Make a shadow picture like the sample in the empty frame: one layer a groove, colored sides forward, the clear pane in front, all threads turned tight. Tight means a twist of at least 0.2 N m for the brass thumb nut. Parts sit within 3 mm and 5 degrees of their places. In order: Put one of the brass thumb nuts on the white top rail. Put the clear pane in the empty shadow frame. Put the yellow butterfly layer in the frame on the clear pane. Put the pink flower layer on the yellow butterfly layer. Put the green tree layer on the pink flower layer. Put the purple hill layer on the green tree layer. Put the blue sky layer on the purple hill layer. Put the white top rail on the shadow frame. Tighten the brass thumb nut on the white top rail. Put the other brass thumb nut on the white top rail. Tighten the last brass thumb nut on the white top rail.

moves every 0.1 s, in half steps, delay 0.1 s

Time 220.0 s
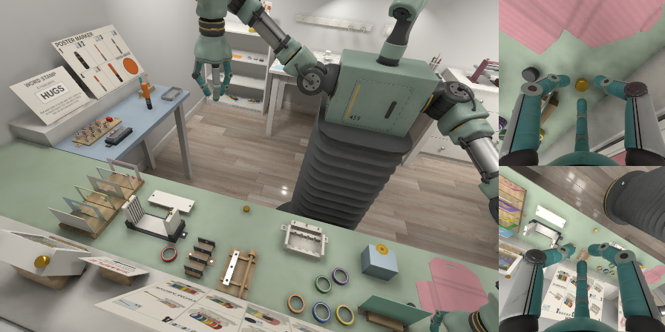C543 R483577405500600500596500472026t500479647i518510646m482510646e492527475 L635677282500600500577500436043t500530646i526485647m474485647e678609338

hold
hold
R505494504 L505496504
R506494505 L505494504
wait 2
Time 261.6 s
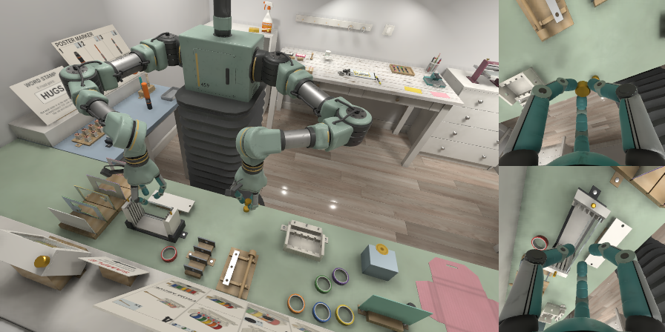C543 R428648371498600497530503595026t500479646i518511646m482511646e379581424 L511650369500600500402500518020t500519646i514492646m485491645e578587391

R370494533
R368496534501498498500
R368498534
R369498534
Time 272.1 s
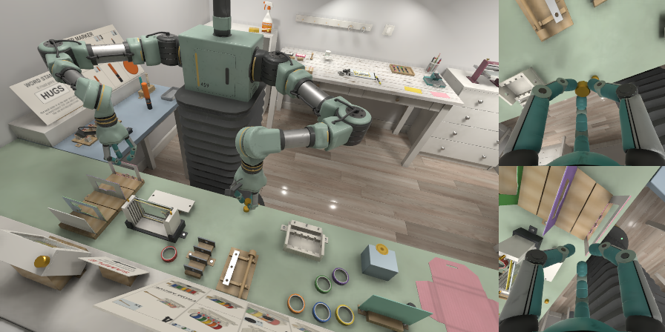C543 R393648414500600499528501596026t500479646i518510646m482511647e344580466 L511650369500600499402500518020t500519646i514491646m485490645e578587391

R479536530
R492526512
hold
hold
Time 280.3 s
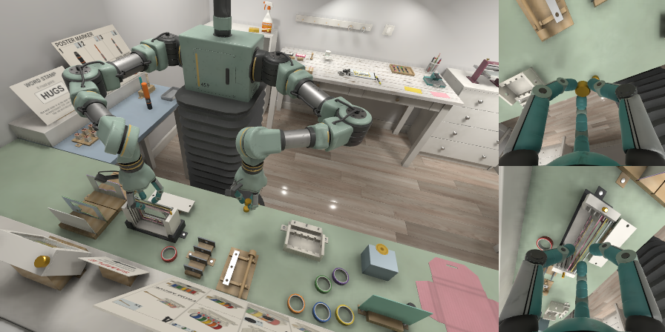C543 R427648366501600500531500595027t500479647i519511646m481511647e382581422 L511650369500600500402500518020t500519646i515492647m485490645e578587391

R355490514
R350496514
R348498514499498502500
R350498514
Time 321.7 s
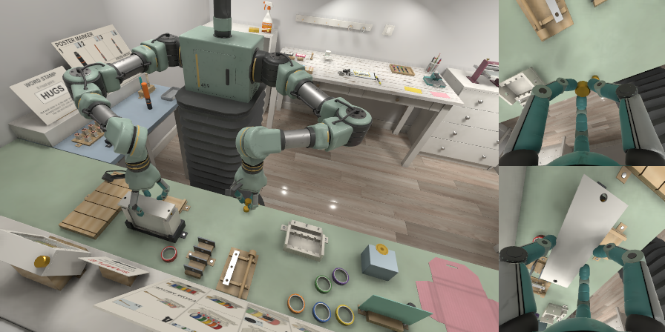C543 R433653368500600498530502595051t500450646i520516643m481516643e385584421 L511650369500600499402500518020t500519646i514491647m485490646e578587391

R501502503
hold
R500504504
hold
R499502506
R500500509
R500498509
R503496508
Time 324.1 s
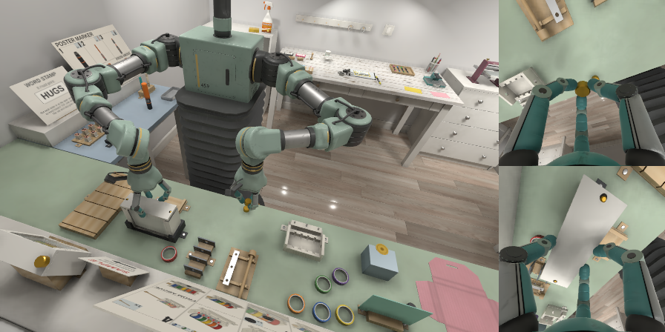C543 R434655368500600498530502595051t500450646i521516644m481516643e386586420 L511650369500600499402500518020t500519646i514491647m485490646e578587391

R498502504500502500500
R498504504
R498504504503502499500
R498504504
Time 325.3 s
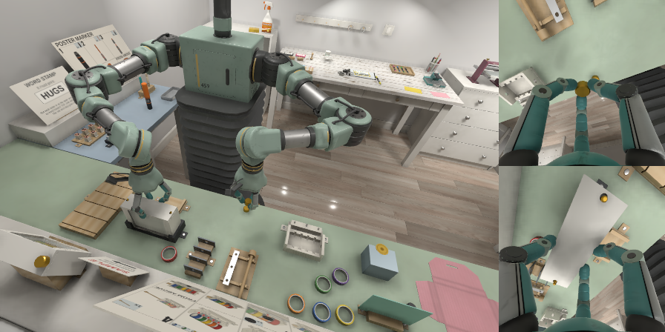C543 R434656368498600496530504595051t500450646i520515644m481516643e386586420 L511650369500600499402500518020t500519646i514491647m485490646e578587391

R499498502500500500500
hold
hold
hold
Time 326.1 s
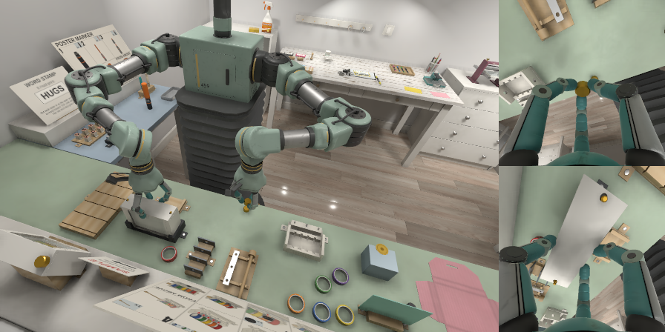C543 R434656368498600496530504595052t500449646i521516644m482517643e386586420 L509649369500600500400500508020t500519646i514491647m485490646e576587389

R494454504t500497500i503501500m497500500 L393460503500382500500t501491496i491507495
R475434515t500497500i504501500m496501500 L374456506500362500500t501489495i489508494m513509492
R451428530t500494500i510504501m490503501 L364456508498352499500t501488495i488509493m515510491
R420440549i519508502m479508502 L358464507500350500500t501487495i487509493
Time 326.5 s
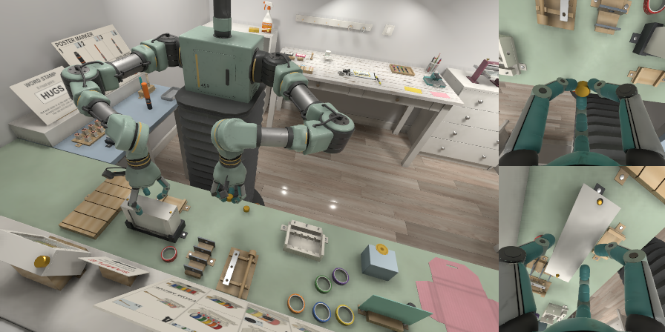C543 R431648370498600496530504595060t500445647i525518644m477518643e382581422 L491643369500600500418500443019t500519646i515492646m485491645e559589382

R395460564t500498500m481507503 L355472508498350499500t501487494e353528474
R380476573t500503500i513505501m485505502 L353482507499350502500t501487494e348538485
R375484574t500506500 L353488509497348501500e347522493
R375486574t500506500i503501500 L353494507499348502500e348504500
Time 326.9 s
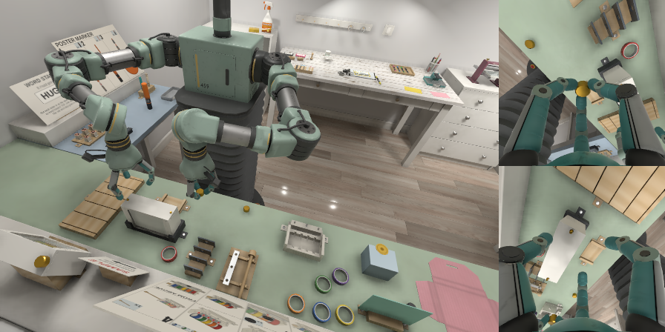C543 R413643380498600496530505595085t500445647i541525646m458525646e367577434 L467640369500600500487500401019t500519646i515492646m485491645e536594379

R377488575m498500500 L355496508500348500500e351488508
R377486575t500502500 L356496506499350502500e351484517
R377486575 L356498506497350501500e351482528
R377486575t500501500 L357496504497348501500e350478539
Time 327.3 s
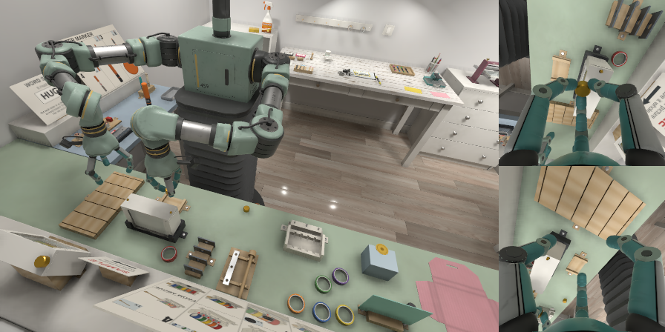C543 R393641391499600496530505595084t500449647i543525646m457525646e352575451 L443640370501600500565500424019t500519646i515492646m485491645e512591381

R380486574 L357498504497348501500e344476551
R383486572502500501500 L364500503497348501500e349482565
R391488569 L377502505497356501500e358478573
R410488557i501500501 L412512504499396502500e390486561
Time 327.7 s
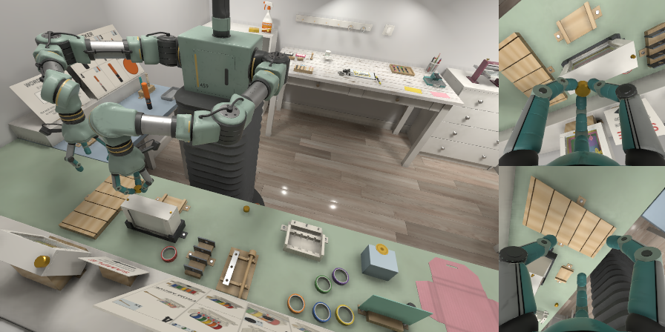C543 R373640403499600496530504595084t500449647i543525646m457525646e343574468 L420640370501600500600499497019t500519646i515492646m486491645e488588389

R432490543 L450518503499440502500t501487494i486508493m514511492e433500544
R461492526 L480518500t501487494
L496514500t501489495i489506494m511510493
Lt501491496i492505496m509508495
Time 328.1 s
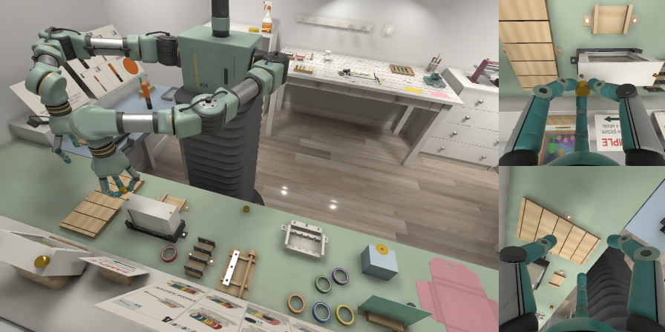C543 R364639408499600496530504595085t500449647i544525647m457525646e341574476 L413643370501600500597499524019t500519646i514492647m485491645e480588394

Lt501491496
Lt501491496
Lt501490496
hold
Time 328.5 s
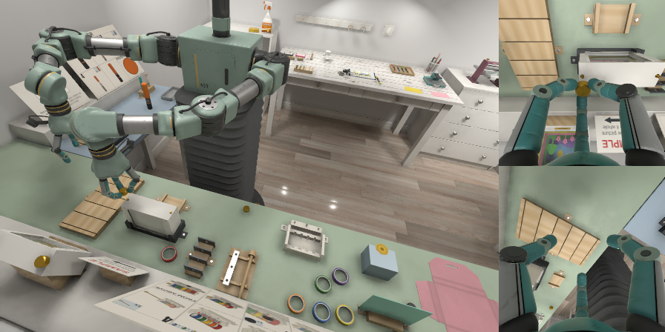C543 R364639408498600497530504595085t500449647i544525647m457525646e341574476 L413644370501600500597499523020t500519646i514492647m485491645e479588395

hold
hold
hold
R507496499 L507496503
L507496503
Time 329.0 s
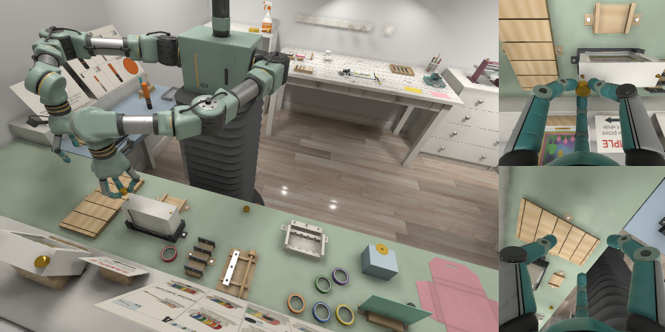C543 R364639408498600497530504595085t500449647i544525647m457525646e341574476 L413644370500600500597500523020t500519646i514492647m485491645e480588395

R507496499
hold
L505496503
hold
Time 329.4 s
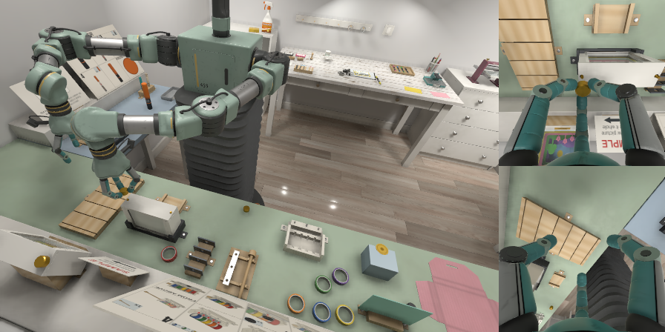C543 R364639408498600497530504595085t500449647i544525647m457525646e341574476 L414644370500600500597500523020t500519646i514492647m485491645e480588394

hold
L504510502
L503524503
L503534503
L503530503
L505524504
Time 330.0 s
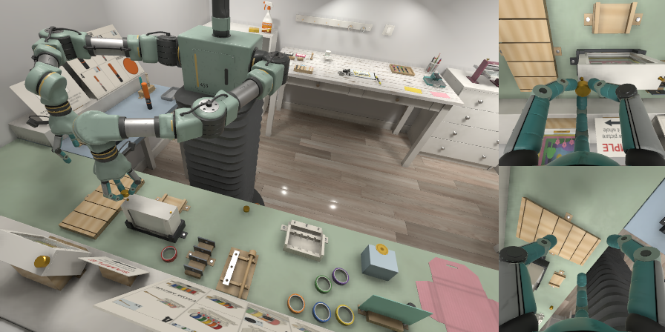C543 R364639408498600497530504595085t500449647i544525647m457525646e341574476 L414648370500600500597499523020t500519646i514492647m485491645e480591395

L505516503499504502500
L505508503499524502500
L504502502499550502500
L504498502500588500500
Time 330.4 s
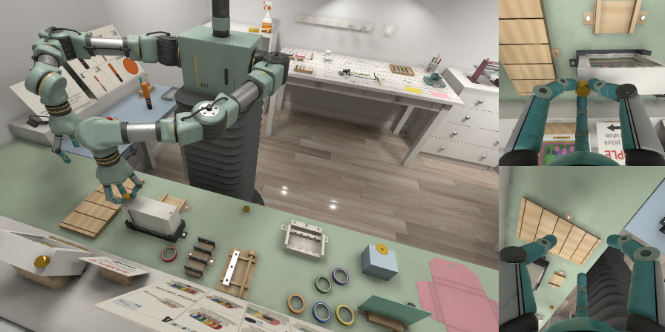C543 R364639408498600497530504595085t500449647i544525647m457525646e341574476 L414651370500600500598500517020t500519646i514492647m485491645e481592394

L504496502500622500500
L504496502500644500500
L505496503500654500500t501490495i491507495m511507494
L505496503500658500500t501488494i490508494m513508493
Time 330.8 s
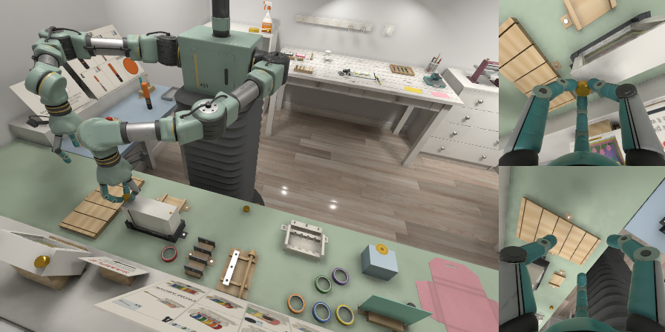C543 R364639408498600496530504595085t500449647i544525647m457525646e341574476 L414651370500600500589500454020t500519646i514491647m484492646e480590394

L504496502500658500500t501487494i489509493m514508492
L504498502500658500500t501487493i488510492m515509491
L503496503500658500500t501487494i488510493
L503496503499658502500t501487494
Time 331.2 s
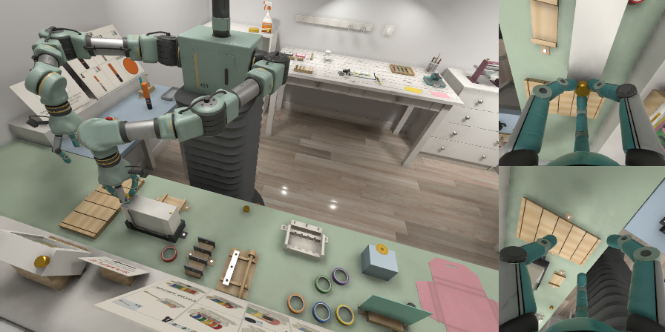C543 R364639408498600497530504595085t500449647i544525647m457525646e341574476 L414651370500600500522500402019t500519646i514492646m485491645e480587394

L503496503500658500500
L503496503500658500500
L503496503500658500500e490496507
L503496503500660500500
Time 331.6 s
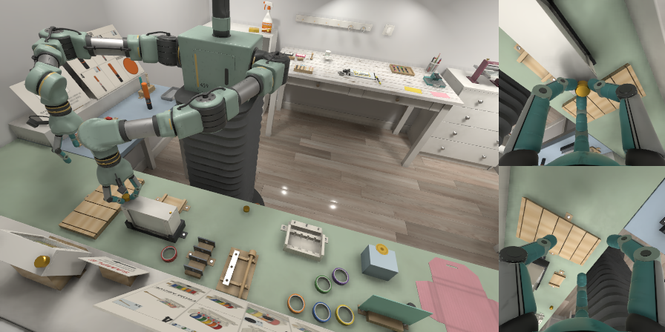C543 R364639408498600497530504595085t500449647i544525647m457525646e341574476 L414651370501600500439500421019t500519646i515492647m485491645e480584394

L503496503500660500500
L503496503500660500500
L503496503500658500500
L503496503502658501500
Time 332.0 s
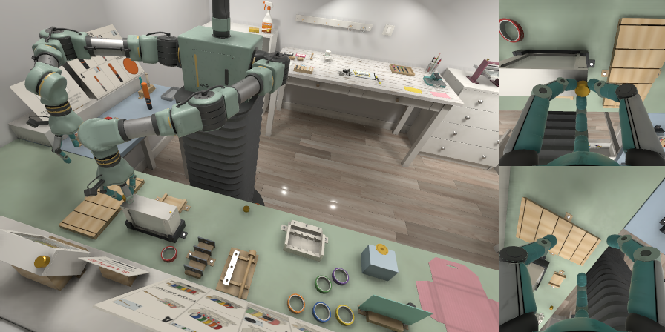C543 R364639408498600497530504595085t500449647i544525647m457525646e341574476 L414651370500600499400500497019t500519646i515492647m485491645e480583394

L503496503502658501500
L503496503502658501500
L503496503500658500500
L503496503500658500500
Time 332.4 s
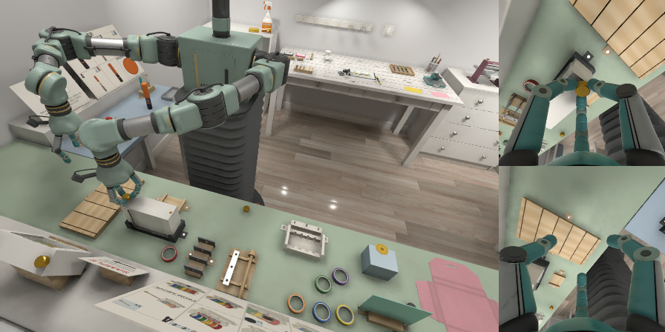C543 R364639408498600497530504595085t500449647i544525647m457525646e341574476 L414651370500600500433500574019t500519646i515492647m485491645e480581394

L503496503500658500500t501487493i487509492m513510492
L505496504500658500500t501487493
L505496504500650500500t501487493
L505496504500610500500t501487494
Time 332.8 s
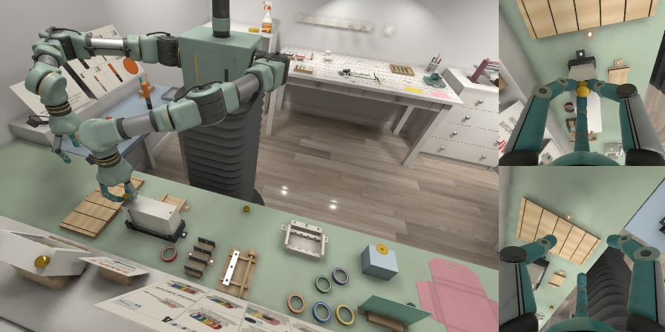C543 R364639408498600497530504595085t500449647i544525647m457525646e341574476 L413651370500600500514500599019t500519646i514491646m485491645e479579394

L505496503500564500500
Lt501489495i490508494m512507494
Lt501491496i492507496m509506496
Lt501490496
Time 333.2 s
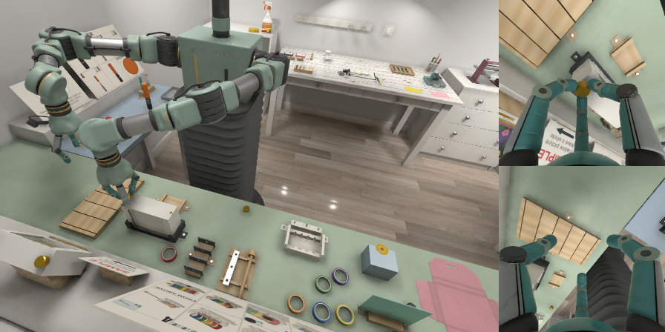C543 R364639408498600497530504595085t500449647i544525647m457525646e341574476 L413651370500600500550500587019t500519646i514492646m485491645e479579394

Lt501490496
L505498503500498500500t500495498i496504498m505503498
L504498502500496500500t500500499i499500500m501500500
L504498502500480500500t500502500i501499500m499499500
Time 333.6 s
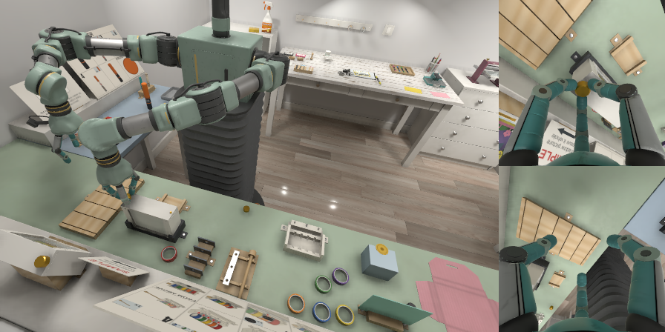C543 R364639408498600497530504595085t500449647i544525647m457525646e341574476 L413651370500600500550500587020t500519646i515491647m484491646e479579394

L504498502500456500500t500503500i502499500m498499500
L505498503500422500500t500503500i503498500m497499500
L505498504500390500500e495518502
L505496504500366500500t500501500i504498500m498499500
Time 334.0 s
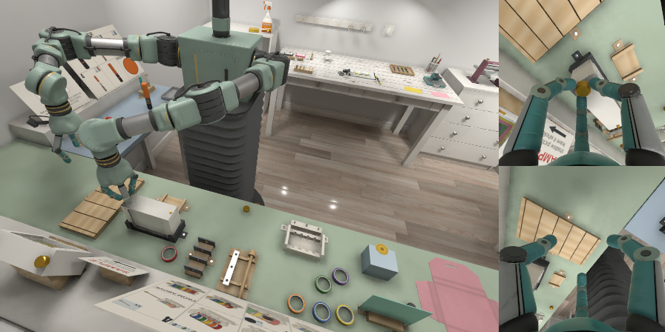C543 R364639408498600496530504595085t500449647i544525647m457525646e341574476 L413651370500600500525500597026t500523646i517490647m482490646e479580395

L503496503499352502500m498499500
L504498502499348502500
L504498502499346502500t500501501i502499500
L505496503500346500500m499499501
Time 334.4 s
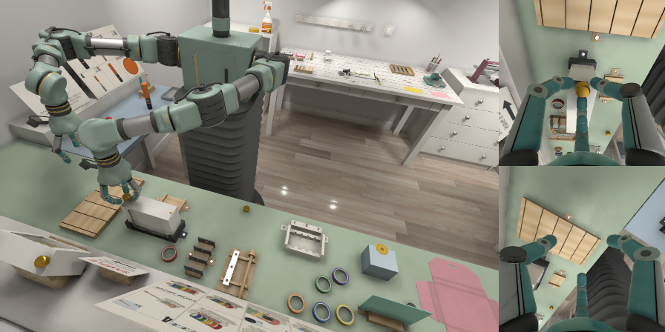C543 R364639408498600496530504595085t500449647i544525647m457525646e341574476 L413651370500600500448500585030t500524646i520488647m480489646e480582394

L505496504500346500500t500501500
L505496504500346500500
L503498503500346500500
L503498503499346502500
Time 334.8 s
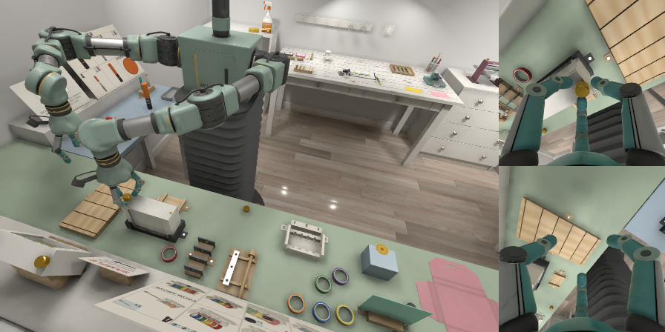C543 R364639408498600497530504595085t500449647i544525647m457525646e341574476 L414651370500600500401500517033t500525646i521488647m479488647e480582394

L504498502500346500500e495520506
L505498504500346500500
L505496503500346500500
L505496503500346500500
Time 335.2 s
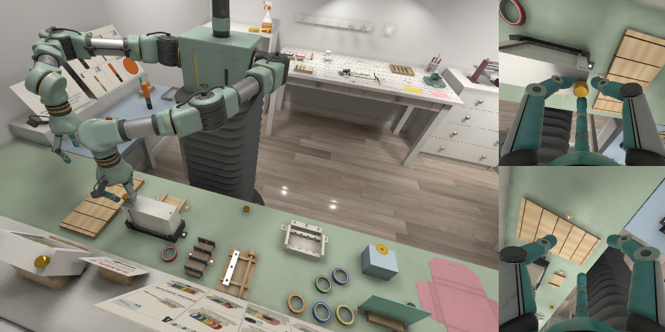C543 R364639408498600497530504595085t500449647i544525647m457525646e341574476 L413651370500600500422500437033t500525646i521488647m479488647e480585394

L504496502498346499500
L503498503500346500500
L503498503500346500500
L503498503499346502500
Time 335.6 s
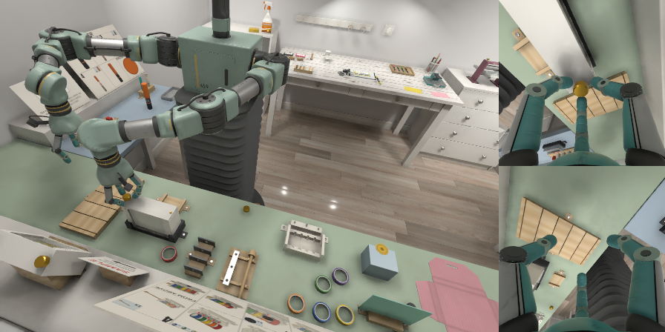C543 R364639408498600496530504595085t500449647i544525647m457525646e341574476 L413651370500600500497500400033t500525646i521488647m479488647e480586394

L505496503500344500500e490522507
L505496503500344500500
L505498503500346500500
L503498503500346500500
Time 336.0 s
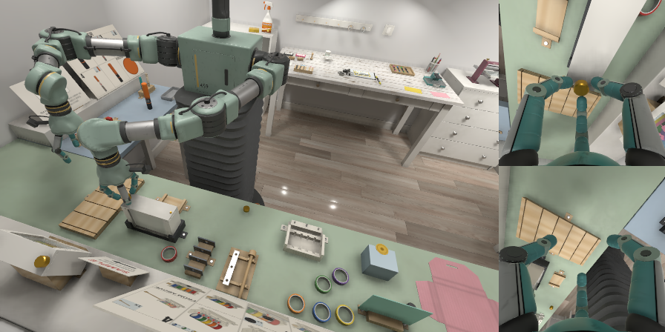C543 R364639408498600496530504595085t500449647i544525647m457525646e341574476 L414651370500600500574500432033t500525646i521488647m479488647e480589394

L503498503500346500500
L503496503500346500500
L505496504500346500500
L505498503500372500500
